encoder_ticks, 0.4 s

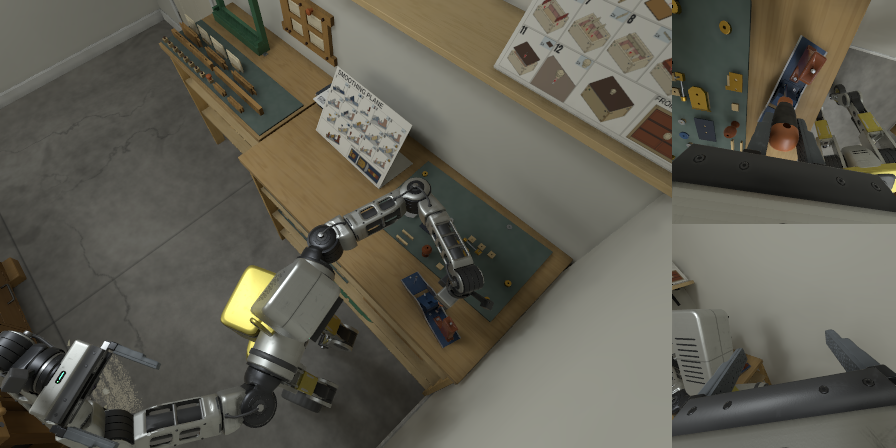R joints 58 145 47 70 -38 115 -158, -39 -273 683, 97 6 -24, 8 -99 7, 110. L joints 98 52 -89 104 -81 103 26, 417 243 188, -10 6 -99, -45 -89 -1, 31. Torso joints 436. Base. Camera 314 -164 1321, -23 41 -88, 93 37 -7
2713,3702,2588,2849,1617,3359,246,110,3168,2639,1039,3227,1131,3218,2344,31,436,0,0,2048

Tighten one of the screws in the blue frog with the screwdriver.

2710,3704,2588,2846,1617,3358,244,110,3162,2646,1049,3276,1074,3214,1771,0,435,0,0,2048
